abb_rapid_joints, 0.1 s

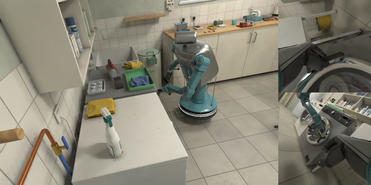R joints -45 16 30 114 128 -52 -118, 242 -323 491, 38 28 -88, 72 51 47, 40, tips 15 20 125, 21 74 126, 4 74 125. L joints 53 5 -83 81 -39 -47 10, 558 -98 447, 84 16 -53, -19 98 0, 0, tips 15 -42 122, 22 -53 125, 5 -47 122. Torso joints 15. Base. Camera 1150 1434 1555, -23 -81 -53, -94 33 -10
T_ROB_R: MoveAbsJ [-45.0,15.7,30.4,113.8,128.1,-52.3,-117.6], vmax, fine, tool0;
T_ROB_R: g_MoveTo 39.6;
T_ROB_R: Set_thumb [14.6,19.5,124.5];
T_ROB_R: Set_index [21.0,74.4,125.7];
T_ROB_R: Set_middle [4.0,73.9,124.9];
T_ROB_L: MoveAbsJ [52.6,4.7,-83.5,80.8,-38.9,-47.4,10.3], vmax, fine, tool0;
T_ROB_L: g_MoveTo 0.0;
T_ROB_L: Set_thumb [15.2,-41.6,122.5];
T_ROB_L: Set_index [22.0,-52.9,124.8];
T_ROB_L: Set_middle [4.9,-47.3,121.9];
Set_torso [15.3];
Set_base [0.0,0.0,0.0];

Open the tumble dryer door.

T_ROB_R: MoveAbsJ [-45.0,15.7,30.5,113.8,128.1,-52.4,-117.6], vmax, fine, tool0;
T_ROB_R: g_MoveTo 39.8;
T_ROB_R: Set_thumb [14.9,18.8,124.5];
T_ROB_R: Set_index [21.0,74.3,125.7];
T_ROB_R: Set_middle [4.0,74.0,124.9];
T_ROB_L: MoveAbsJ [52.4,4.6,-83.8,81.3,-38.8,-47.8,9.9], vmax, fine, tool0;
T_ROB_L: Set_thumb [19.2,-66.6,110.5];
T_ROB_L: Set_index [18.8,-32.3,114.3];
T_ROB_L: Set_middle [4.7,-44.9,120.0];
Set_base [0.1,0.0,0.0];
